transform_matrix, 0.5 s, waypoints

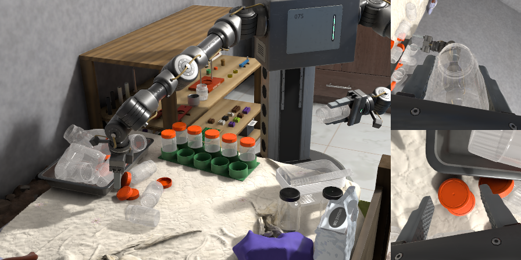R 390 -782 80, -19 -11 -98, -96 22 16, 62. L 491 -90 268, 24 -97 0, 21 6 98, 54. Base. Camera 1811 -758 923, -89 15 -44, 19 98 -5
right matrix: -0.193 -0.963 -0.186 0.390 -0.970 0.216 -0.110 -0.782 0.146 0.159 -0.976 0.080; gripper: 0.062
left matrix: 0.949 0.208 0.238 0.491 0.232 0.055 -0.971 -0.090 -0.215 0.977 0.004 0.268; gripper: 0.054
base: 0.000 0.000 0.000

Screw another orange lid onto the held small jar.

right matrix: -0.214 -0.969 -0.125 0.394 -0.971 0.224 -0.079 -0.767 0.105 0.104 -0.989 0.065
left matrix: 0.949 0.208 0.238 0.491 0.232 0.055 -0.971 -0.090 -0.215 0.977 0.003 0.268; gripper: 0.045
